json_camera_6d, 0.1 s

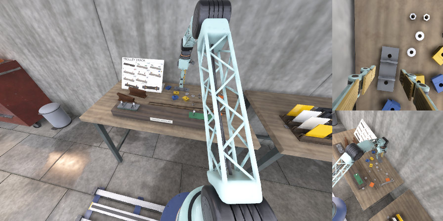R 161 -271 1102, -1 75 66, -31 63 -71, 73. Base. Head -20 42. Camera 597, 0 -75 -66
{"arm": {"position": [0.161, -0.271, 1.102], "rotation": [0.951, 0.209, -0.229, -0.310, 0.628, -0.714], "gripper": 0.073}, "base": [0.000, 0.000, 0.000], "head": [-0.344, 0.727]}

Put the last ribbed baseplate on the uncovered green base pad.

{"arm": {"position": [0.160, -0.268, 1.104], "rotation": [0.951, 0.207, -0.230, -0.310, 0.632, -0.710], "gripper": 0.073}, "base": [0.000, 0.000, 0.000], "head": [-0.343, 0.727]}
